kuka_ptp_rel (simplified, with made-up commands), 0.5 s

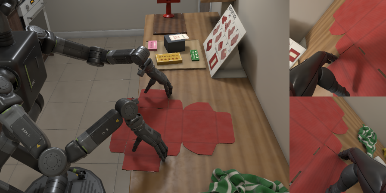R joints 48 33 -39 92 30 -93 37, 550 -253 883, -17 -8 -98, 98 -14 -16, 96, tips 16 -12 122, 20 105 124, 3 106 126, -12 107 122, -28 103 103. L joints 57 21 -45 78 33 -85 27, 596 150 883, -15 8 -99, -98 12 15, 96, tips 15 12 123, 21 -106 124, 5 -108 125, -13 -107 122, -28 -104 102. Torso joints 301. Base. Camera 582 -1081 1746, -3 81 -58, 100 0 -5

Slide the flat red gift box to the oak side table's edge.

R: PTP_REL {A1 0.93, A2 -3.56, A3 -2.49, A4 0.58, A5 -0.24, A6 -0.10, A7 -2.10}
R: SET_index({index_x 1.3, index_y 0.2, index_z 0.0})
R: SET_middle({middle_x 0.8, middle_y -0.1, middle_z -0.3})
L: PTP_REL {A1 -5.82, A2 8.89, A3 2.03, A4 13.42, A5 0.66, A6 -4.24, A7 7.47}
L: SET_middle({middle_x -0.5, middle_y 1.3, middle_z -0.2})
